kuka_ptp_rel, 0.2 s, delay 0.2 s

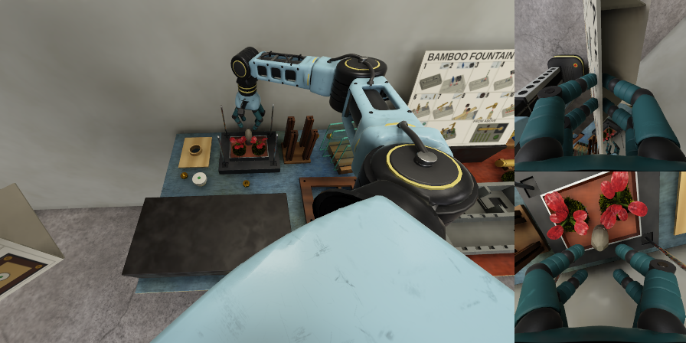R joints 78 54 -87 71 85 -81 -19, 547 -383 132, 0 0 -100, 81 59 0, 37, tips 19 -27 131, 19 26 131, -19 25 131, -19 -25 131. L joints 152 53 -128 71 -63 115 11, 444 414 513, 0 0 -100, 100 -1 0, 0, tips 19 4 130, 19 -10 129, -19 -9 130, -19 5 130. Torso joints 752. Base. Head -41 57. Camera 107 -45 639, 41 -36 -84, -65 -76 0

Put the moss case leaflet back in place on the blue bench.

R: PTP_REL {A1 0.02, A2 0.07, A3 -0.01, A4 0.19, A5 -0.03, A6 -0.01, A7 0.12}
R: GRIP(36.5)
L: PTP_REL {A1 -2.16, A2 -2.84, A3 1.88, A4 1.81, A5 2.14, A6 -2.57, A7 2.57}
